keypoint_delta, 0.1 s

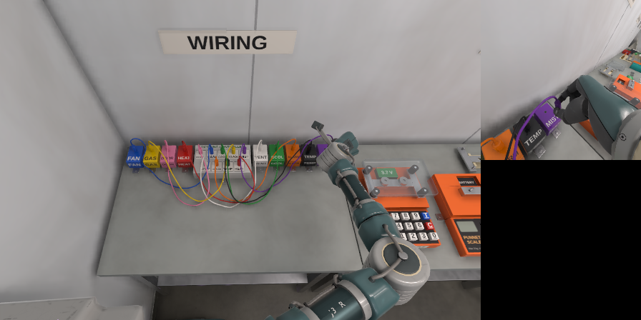R 334 778 572, -6 87 48, 86 -20 47, 2, tips 15 35 124, 16 59 126, 6 45 63, -10 43 56, -22 42 51. Base. Camera 910, 1 84 54, 100 -1 0

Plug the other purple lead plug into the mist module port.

R508514511489488518484493510t504517494i503482493m500500500r500500500l501499501 B500500500
